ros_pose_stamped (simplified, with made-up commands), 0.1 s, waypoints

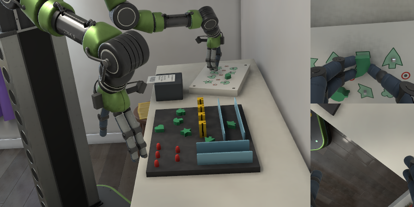R 665 -124 214, 0 0 -100, 100 0 0, 126, tips 0 -75 146, 12 74 147, -12 74 147. L 218 661 61, 1 -5 -100, -34 94 -5, 15, tips 0 16 144, 12 -17 146, -12 -15 146. Base. Camera 1334 -499 656, -73 53 -42, 63 77 -11
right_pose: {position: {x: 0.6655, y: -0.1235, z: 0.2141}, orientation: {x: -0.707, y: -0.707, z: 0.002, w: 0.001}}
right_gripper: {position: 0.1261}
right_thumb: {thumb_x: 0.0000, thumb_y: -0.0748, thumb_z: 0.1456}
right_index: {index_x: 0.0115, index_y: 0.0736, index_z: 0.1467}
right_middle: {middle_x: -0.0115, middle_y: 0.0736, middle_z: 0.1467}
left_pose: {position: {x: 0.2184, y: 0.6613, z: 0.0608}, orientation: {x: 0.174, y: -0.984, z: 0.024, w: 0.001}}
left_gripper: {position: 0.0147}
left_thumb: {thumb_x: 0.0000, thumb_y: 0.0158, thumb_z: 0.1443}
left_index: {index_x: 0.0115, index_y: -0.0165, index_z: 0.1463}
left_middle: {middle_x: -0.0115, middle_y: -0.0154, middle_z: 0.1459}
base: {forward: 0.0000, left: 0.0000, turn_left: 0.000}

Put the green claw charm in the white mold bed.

right_pose: {position: {x: 0.6649, y: -0.1239, z: 0.2142}, orientation: {x: -0.707, y: -0.707, z: 0.001, w: 0.001}}
left_pose: {position: {x: 0.2186, y: 0.6601, z: 0.0591}, orientation: {x: 0.174, y: -0.985, z: 0.023, w: 0.000}}
left_gripper: {position: 0.0003}
left_thumb: {thumb_x: 0.0000, thumb_y: -0.0016, thumb_z: 0.1371}
left_index: {index_x: 0.0115, index_y: 0.0012, index_z: 0.1393}
left_middle: {middle_x: -0.0115, middle_y: -0.0004, middle_z: 0.1400}
base: {forward: 0.0001, left: -0.0002, turn_left: 0.000}
